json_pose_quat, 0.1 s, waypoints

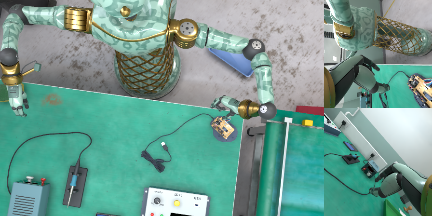R 398 -331 903, 40 5 -92, 91 11 40, 10, tips 12 23 105, 13 56 105, 5 37 62. L 305 341 863, 42 -33 -84, 62 79 0, 29, tips 13 -11 105, 13 -68 106, 6 -36 62. Camera 443 167 2066, -10 -2 -99, -14 99 -1
{"right": {"position": [0.398, -0.331, 0.903], "rotation": [0.136, 0.649, 0.732, 0.154], "gripper": 0.010, "thumb": [0.012, 0.023, 0.105], "index": [0.013, 0.056, 0.105], "middle": [0.005, 0.037, 0.062]}, "left": {"position": [0.305, 0.341, 0.863], "rotation": [0.264, 0.312, 0.908, -0.093], "gripper": 0.029, "thumb": [0.013, -0.011, 0.105], "index": [0.013, -0.068, 0.106], "middle": [0.006, -0.036, 0.062]}}

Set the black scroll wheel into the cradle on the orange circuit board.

{"done": true}
